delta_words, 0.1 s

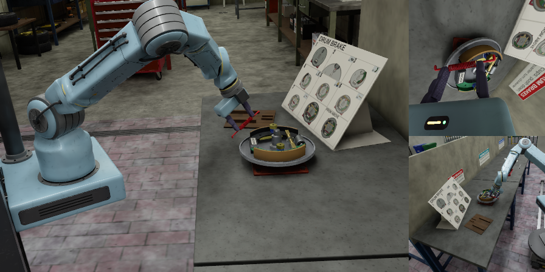R 103 462 1192, 49 87 9, 75 -48 46, 52. Base. Camera 580, -3 40 91, 100 7 0

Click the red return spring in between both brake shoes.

R right 4 up 4 near 10 tipnear 6 ccw 8 tipright 1 close 9
